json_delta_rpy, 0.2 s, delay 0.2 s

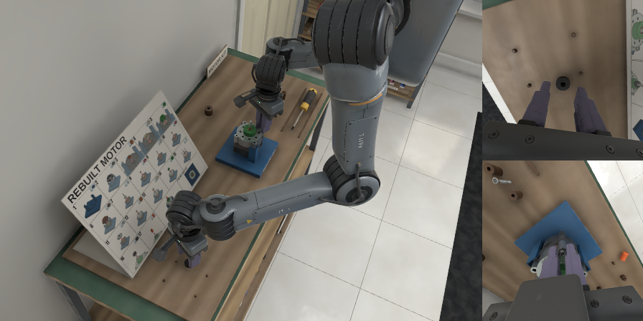R 250 -29 127, -1 0 -100, -90 44 1, 13. L 251 408 58, 0 0 -100, 91 -41 0, 37. Base. Camera -37 849 1087, 23 -59 -78, -90 -44 6

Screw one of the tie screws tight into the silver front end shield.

{"right": {"position": {"x": 0.6, "y": -0.6, "z": -0.1}, "grip": 0.07}}
